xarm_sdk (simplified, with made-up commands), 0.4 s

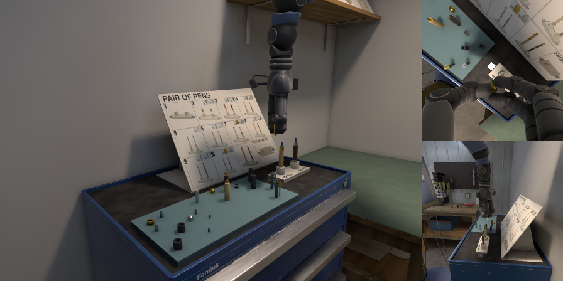R 636 -306 151, 0 0 -100, 50 -87 0, 0, tips 0 -11 158, 15 11 161, -15 3 157. Base. Camera 304 400 312, 62 -75 -23, -77 -63 -2
arm.set_servo_cartesian([636.0, -306.3, 150.8, -179.8, -0.1, 30.1])
arm.set_gripper_position(0)
arm.move_thumb(0.0, -11.5, 158.5)
arm.move_index(15.2, 11.0, 160.7)
arm.move_middle(-15.2, 2.7, 157.0)
base.move(0.0, 0.0, 0.0)

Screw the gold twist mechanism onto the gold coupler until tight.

arm.set_servo_cartesian([631.4, -353.8, 139.3, -180.2, 0.2, 42.4])
arm.set_gripper_position(1)
arm.move_thumb(0.0, -4.2, 154.0)
arm.move_index(15.2, 0.5, 154.7)
arm.move_middle(-15.2, 2.2, 156.4)
